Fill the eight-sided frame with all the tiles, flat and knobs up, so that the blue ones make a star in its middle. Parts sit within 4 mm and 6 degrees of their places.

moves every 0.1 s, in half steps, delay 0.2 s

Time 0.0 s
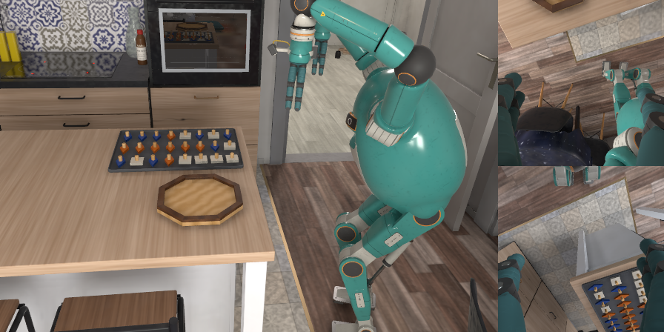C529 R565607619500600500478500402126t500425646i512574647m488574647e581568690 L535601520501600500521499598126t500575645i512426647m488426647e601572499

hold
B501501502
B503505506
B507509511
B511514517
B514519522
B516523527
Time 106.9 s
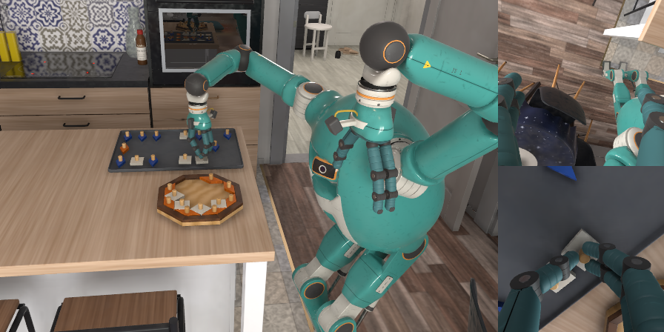C529 R466672573504600497582495443004t500489646i512508648m488512647e498609641 L552601411500600501466499594126t500575645i512426647m488426647e619572427

R500484500m500497499
R500468500i500498499
R501454496
R506446487500496500500
R515460462500486500500
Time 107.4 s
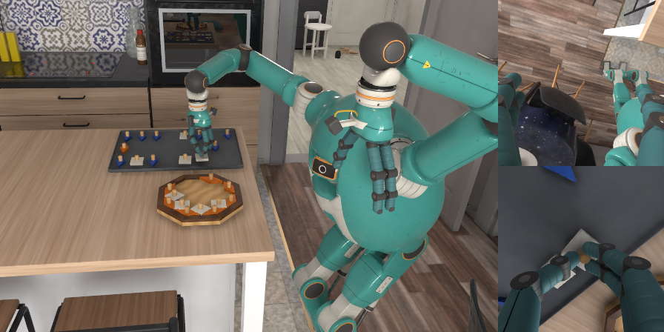C529 R466668573504600497582495442003t500490646i512509647m488511647e499607641 L552601411500600501466499594126t500575645i512426647m488426647e619572427

R523478439500478500500e472486461
R529490417500470500500
R534496406500466500500
R538502401500464500500
R538500401500464500500
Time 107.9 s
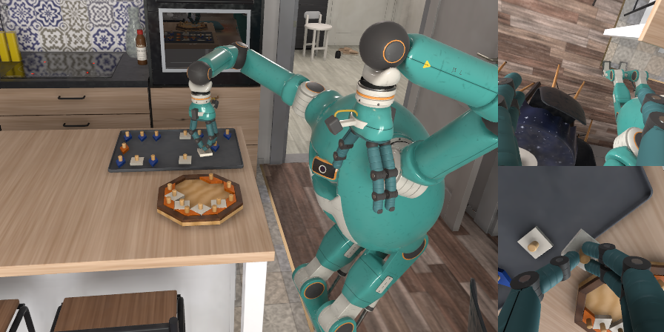C529 R471660557504600498591496459003t500490646i512509647m488511647e490605628 L552601411500600501466500594126t500575645i512426647m488426647e619572427

R538500401498464500500e464496409
R538500401498464500500e471492406
R536502405498466500500e476500407
R534504412498470500500e482502410
R527506428498474498500e490500429
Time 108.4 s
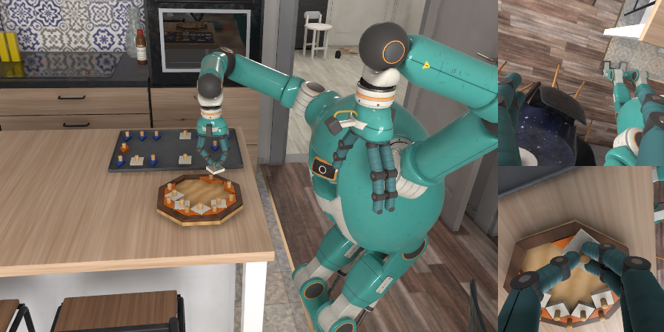C529 R482660530504600499600496493003t500490646i512509647m488511647e480605603 L552601411500600501466500594126t500575645i512426647m488426647e619572427

R520508447500480498500e493506444
R512508469500488500500e496508468
R505506485e499502484
R501502496498498500500
hold
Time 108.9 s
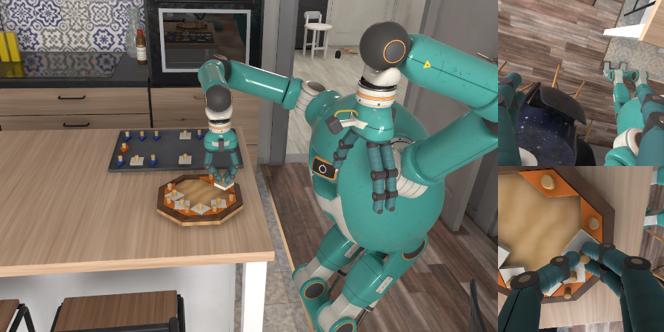C529 R488662514505600500599495511003t500490646i512509647m488511647e478605589 L552601410500600501466499594126t500575645i512426647m488426647e619572427

hold
R500500500
R500502500
R500508500500502500500
R498516498502506500500
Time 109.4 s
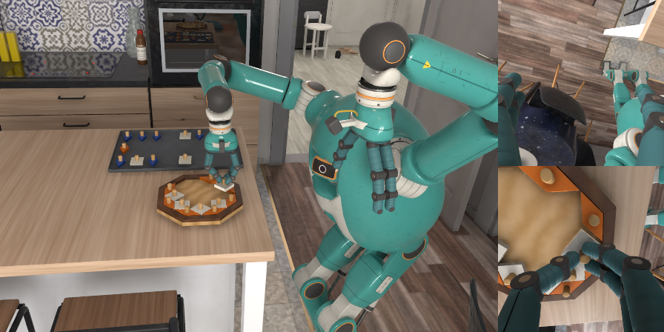C529 R488662514505600499599496512003t500490646i512509647m488511647e478605589 L552601410500600501466499594126t500575645i512426647m488426647e619572427

R498520498
R498522500500504500500
R498522500
R500518500
R504512499
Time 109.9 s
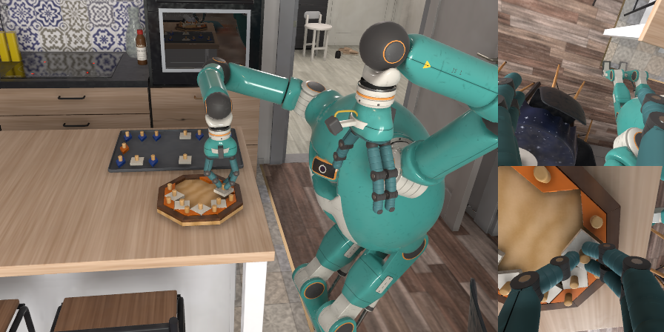C529 R487667514505600500600495508003t500490646i512509647m488511647e478608589 L552601411500600501466499594126t500575645i512426647m488426647e619572427

R506508499
R504506499
R502506500
hold
R500502500
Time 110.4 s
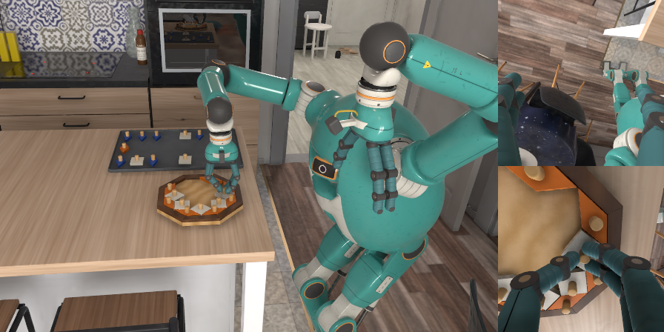C529 R488670514505600500600495508003t500490646i512509647m488511647e477609589 L552601411500600501466499594126t500575645i512426647m488426647e619572427

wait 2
R500502500
Rt500500499i500501499m500500499
Rt500494500i500506500m500504500
Rt500490500i500509500m500507500
R500490500t500491500i500509500m500508500
R500474500m500505500
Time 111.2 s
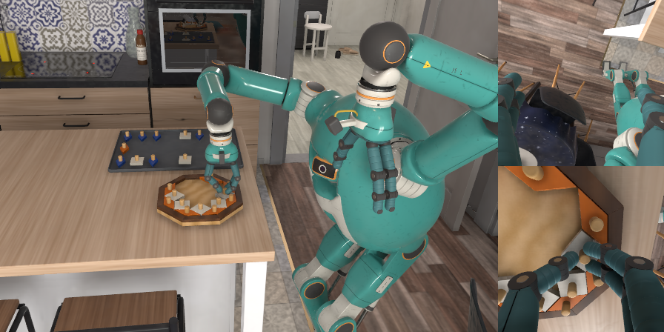C529 R488670514505600500600495508011t500485646i512514647m488514647e477610589 L552601411500600501466499594126t500575645i512426647m488426647e619572427

R498462502
R496460509500502500500i500501500
R483468528500508500500e508480529
R471482549502514500500e507486547
R460492565500518500500e508496564
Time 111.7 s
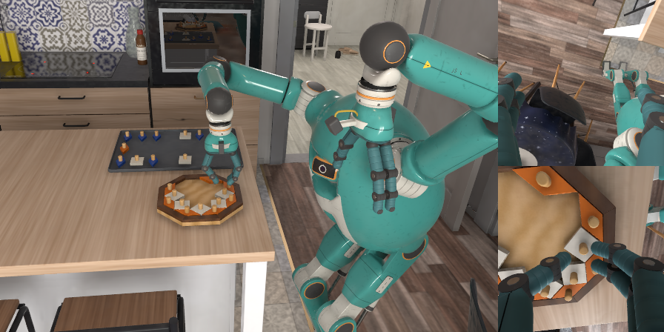C529 R486662517505600500600495506022t500480645i512519646m488519647e478605592 L552601410500600501466499594126t500575645i512426647m488426647e619572427

R452498577500520500500e511504577
R449500581500522500500e516504582
R447502584502522500500e519506576
R447500584502522500500e524500573
R449502583502524500500
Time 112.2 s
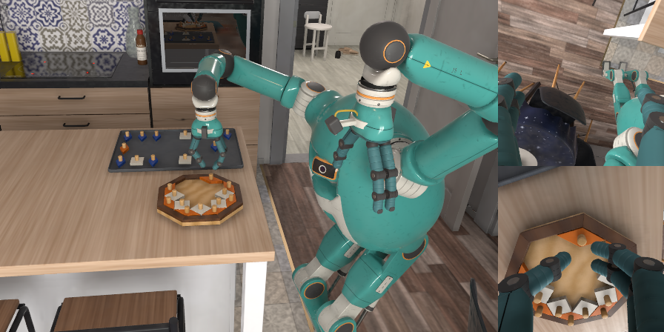C529 R473661537504600499599495486022t500480645i512519646m488519647e482606612 L552601411500600501466499594126t500575645i512426647m488426647e619572427

R449498581500522500500
R449500581500522500500
R450506579500522500500
R453512572500520500500
R461518561502516500500
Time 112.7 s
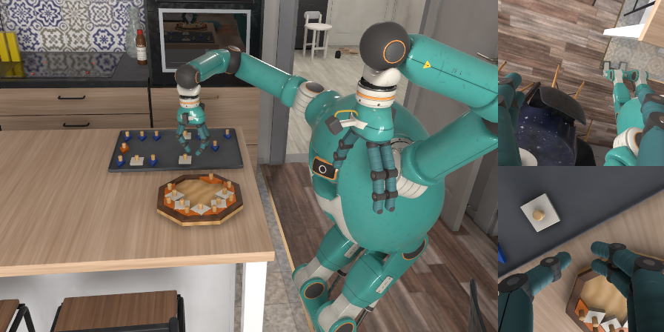C529 R459661560505600498594495465022t500480645i512519646m488519647e490607629 L552601411500600501466499594126t500575645i512426647m488426647e619572427

R472520544502512500500
R483518526500508502500
R492514512500504502500
R499508504
hold
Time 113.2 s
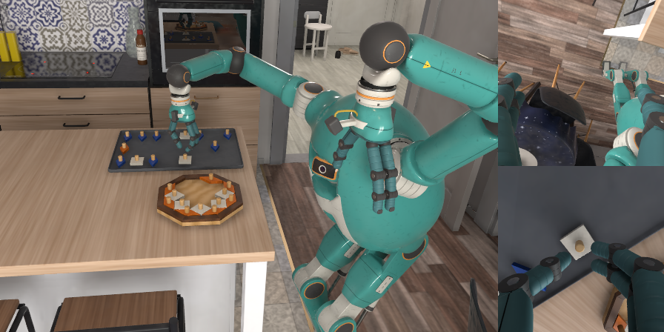C529 R452666571505600498590495456022t500480645i512519646m488519647e493609634 L552601411500600501466499594126t500575645i512426647m488426647e619572427

hold
R500510498t500504500i500496500m500495500e499494496
R498520498t500505500
R500524500t500505500i500496500m500494500
R500524500t500505500i500495500m500494500
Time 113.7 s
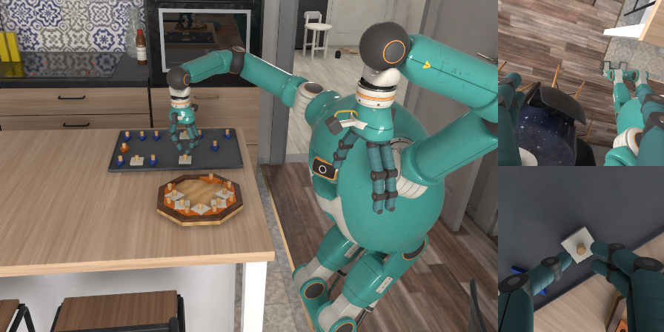C529 R452668571504600498589495456016t500483645i512517646m488516647e493609634 L552601410500600501466499594126t500575645i512426647m488426647e619572427

R500518500t500505500m500494500
R500512500t500505500i500495500m500494500
Rt500505500i500495500m500494500
Rt500499500i500498500m500499500
Rt500502499i500499499m500498499
